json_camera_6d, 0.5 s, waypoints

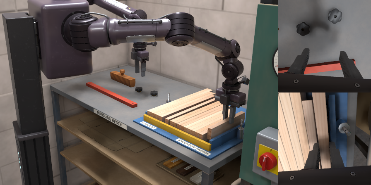R 355 107 1390, 1 93 36, 66 26 -71, 18. L 6 -105 1819, 2 94 35, 44 31 -84, 59. Base. Camera 685, -1 -93 -36
{"right": {"position": [0.355, 0.107, 1.390], "rotation": [0.755, -0.244, 0.609, 0.656, 0.262, -0.708], "gripper": 0.018}, "left": {"position": [0.006, -0.105, 1.819], "rotation": [0.899, -0.167, 0.404, 0.437, 0.311, -0.844], "gripper": 0.059}, "base": [0.000, 0.000, 0.000]}

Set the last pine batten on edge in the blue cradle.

{"right": {"position": [0.333, 0.112, 1.406], "rotation": [0.755, -0.247, 0.607, 0.655, 0.260, -0.709], "gripper": 0.000}, "left": {"position": [0.005, -0.105, 1.818], "rotation": [0.899, -0.168, 0.404, 0.437, 0.311, -0.844], "gripper": 0.059}, "base": [0.000, 0.000, 0.000]}
